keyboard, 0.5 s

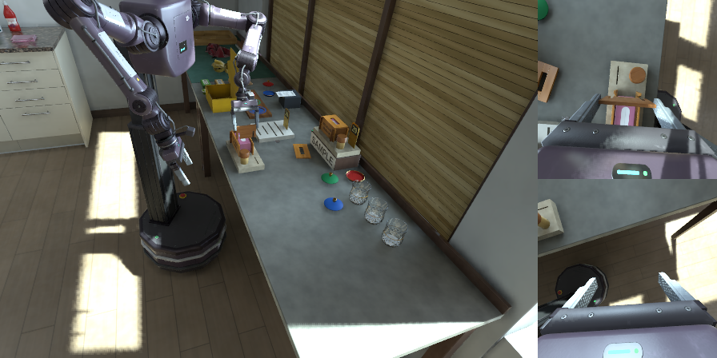R -251 688 908, 36 93 4, 12 0 -99, 110. L -65 715 1302, 11 95 -30, -94 0 -34, 93. Base. Camera 1691, 3 61 79, 100 -6 0

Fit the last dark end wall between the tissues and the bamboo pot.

L> a1 f16 s3 e1 x6
